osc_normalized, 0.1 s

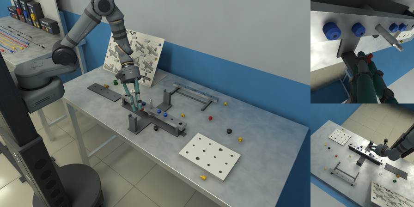R 330 -391 90, -35 -59 -72, 84 -55 4, 21. Base. Camera -277 -1012 777, 61 51 -61, 64 -77 -1

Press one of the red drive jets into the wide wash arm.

[0.030, 0.068, 0.015, 0.008, 0.202, 0.144, 0.85, 0.000, 0.000, 0.000]
